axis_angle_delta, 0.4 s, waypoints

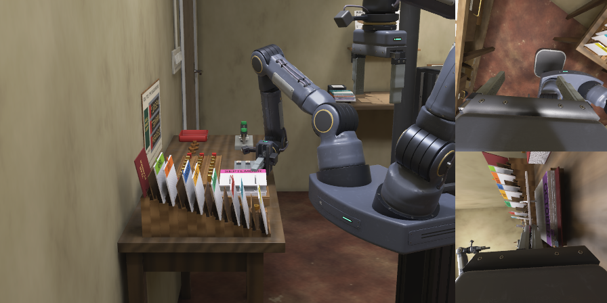R 244 -386 84, 68 70 -20, -9 -19 -98, 3. L 302 326 444, 0 0 -100, 0 -100 0, 110. Base. Camera 981 1258 619, -35 -90 -25, -93 37 -1

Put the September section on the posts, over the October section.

right position: 0.1 0.0 -1.6; rotation: 0.60 -0.36 0.72 0.8; gripper: 1.3
left position: 0.0 0.1 0.0
base: 0.0 0.0 0.0
